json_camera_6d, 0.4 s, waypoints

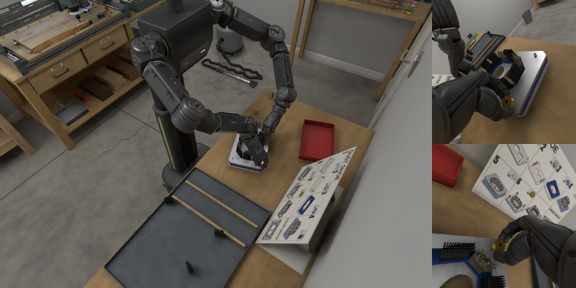R 197 83 1166, 5 63 77, 62 59 -52, 24, tips 13 20 104, 20 56 105, 5 58 105, -8 34 55, -18 33 50. L 254 -63 1280, 6 62 78, 69 -59 41, 23, tips 13 -21 104, 20 -56 105, 5 -56 105, -8 -34 56, -18 -33 50. Base. Camera 1873, -5 -63 -78
{"right": {"position": [0.197, 0.083, 1.166], "rotation": [0.784, -0.506, 0.359, 0.618, 0.589, -0.520], "gripper": 0.024, "thumb": [0.013, 0.020, 0.104], "index": [0.020, 0.056, 0.105], "middle": [0.005, 0.058, 0.105], "ring": [-0.008, 0.034, 0.055], "little": [-0.018, 0.033, 0.050]}, "left": {"position": [0.254, -0.063, 1.280], "rotation": [-0.718, -0.516, 0.467, 0.693, -0.591, 0.413], "gripper": 0.023, "thumb": [0.013, -0.021, 0.104], "index": [0.020, -0.056, 0.105], "middle": [0.005, -0.056, 0.105], "ring": [-0.008, -0.034, 0.056], "little": [-0.018, -0.033, 0.050]}, "base": [0.000, 0.000, 0.000]}

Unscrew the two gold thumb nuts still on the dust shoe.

{"right": {"position": [0.197, 0.083, 1.167], "rotation": [0.728, -0.555, 0.402, 0.683, 0.545, -0.486], "gripper": 0.021, "thumb": [0.013, 0.020, 0.104], "index": [0.020, 0.057, 0.105], "middle": [0.005, 0.050, 0.105], "ring": [-0.008, 0.034, 0.055], "little": [-0.018, 0.033, 0.050]}, "left": {"position": [0.253, -0.062, 1.281], "rotation": [-0.774, -0.466, 0.429, 0.631, -0.632, 0.450], "gripper": 0.019, "thumb": [0.013, -0.020, 0.104], "index": [0.020, -0.049, 0.105], "middle": [0.005, -0.054, 0.105], "ring": [-0.008, -0.034, 0.055], "little": [-0.018, -0.033, 0.050]}, "base": [0.000, 0.000, 0.000]}
